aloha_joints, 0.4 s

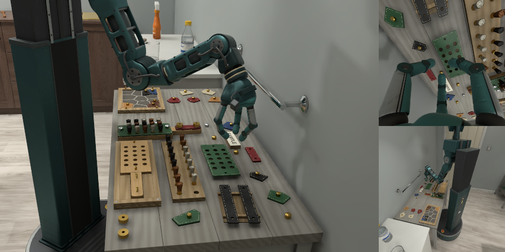R joints -7 19 103 -15 -84 -160, 528 27 122, 0 0 -100, -96 28 0, 33, tips 0 -25 152, 21 12 152, -22 12 152. Torso joints 662. Base. Camera 821 -853 576, -40 81 -43, 89 46 5
[-0.122, 0.324, 1.806, -0.258, -1.472, -2.800, 0.22, 0.000, -0.025, 0.152, 0.021, 0.012, 0.152, -0.022, 0.012, 0.152, 0.662, 0.000, 0.000, 0.000]

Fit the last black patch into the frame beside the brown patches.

[-0.122, 0.335, 1.825, -0.257, -1.501, -2.808, 0.22, 0.000, -0.024, 0.152, 0.021, 0.013, 0.152, -0.022, 0.013, 0.152, 0.621, 0.000, 0.000, -0.001]
